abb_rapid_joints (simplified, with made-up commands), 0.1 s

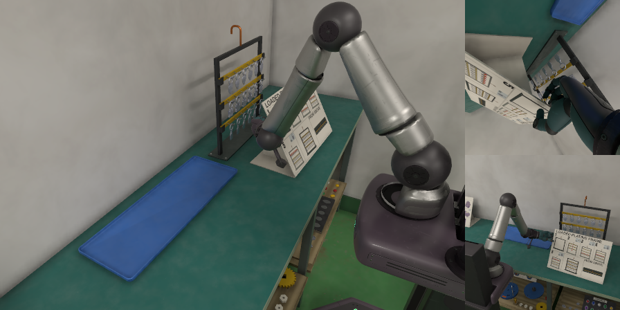R joints 7 41 -1 113 66 -59 -139, 505 -267 965, -11 -99 0, 86 -10 -50, 14, tips 18 26 106, 17 67 108, 6 43 73, -10 40 65, -22 40 57. Torso joints 674. Base. Camera 148 719 1496, 40 -74 -54, -89 -46 -1
MoveAbsJ [6.7,41.2,-1.3,113.4,65.9,-59.2,-138.7], v10, fine, tool0;
g_MoveTo 14.4;
Set_thumb [17.6,25.8,106.1];
Set_index [17.5,67.3,107.6];
Set_middle [6.3,43.1,73.3];
Set_ring [-10.1,39.9,64.5];
Set_little [-22.0,40.3,57.2];
Set_torso [673.9];
Set_base [0.0,0.0,0.0];

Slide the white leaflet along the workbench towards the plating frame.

MoveAbsJ [5.3,41.2,-0.6,113.4,67.8,-60.3,-139.3], v60, fine, tool0;
g_MoveTo 14.9;
Set_thumb [17.5,25.1,106.4];
Set_index [17.9,66.7,107.4];
Set_middle [6.3,43.1,73.5];
Set_ring [-10.1,40.3,65.7];
Set_little [-21.7,39.6,58.6];
Set_base [-0.2,0.2,0.0];
